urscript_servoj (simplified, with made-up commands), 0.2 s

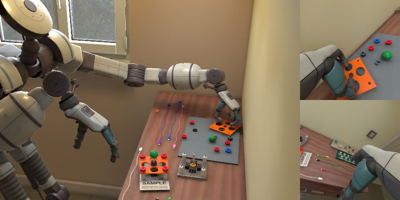R joints 83 65 -30 126 -113 98 -135, 618 -331 319, 0 0 -100, 100 0 0, 119, tips 21 -14 152, 30 130 154, 6 130 155. L joints 73 47 -28 63 74 -68 -16, 871 505 31, -5 -20 -98, -97 25 0, 25, tips 24 -27 133, 25 -89 135, 8 -54 93. Torso joints 466. Base. Camera 1216 -1279 1059, -35 82 -45, 92 40 1
right: servoj([1.4435, 1.1431, -0.5238, 2.1966, -1.9644, 1.7073, -2.3551])
right: rq_move(0)
right: set_thumb([0.021, -0.014, 0.152])
right: set_index([0.030, 0.130, 0.154])
right: set_middle([0.006, 0.130, 0.155])
left: servoj([1.2732, 0.8187, -0.4911, 1.0952, 1.2886, -1.1833, -0.2718])
left: rq_move(202)
left: set_thumb([0.024, -0.027, 0.133])
left: set_index([0.025, -0.089, 0.135])
left: set_middle([0.008, -0.054, 0.093])
set_torso([0.466])
set_base([0.000, 0.000, 0.0000])

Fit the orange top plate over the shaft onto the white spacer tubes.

left: servoj([1.2625, 0.8119, -0.4897, 1.0843, 1.2873, -1.1695, -0.2838])
left: rq_move(201)
left: set_thumb([0.024, -0.026, 0.133])
left: set_index([0.025, -0.090, 0.135])
